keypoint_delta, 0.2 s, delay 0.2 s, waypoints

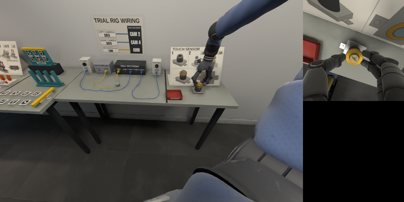R 359 471 707, -1 100 0, 96 1 27, 43, tips 0 -33 176, 15 33 178, -15 32 177. Base. Camera 549, 0 68 74, 100 0 0

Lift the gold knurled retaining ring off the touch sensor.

R501498500523499486474499516t500511497i500491498m500492498 B500501501
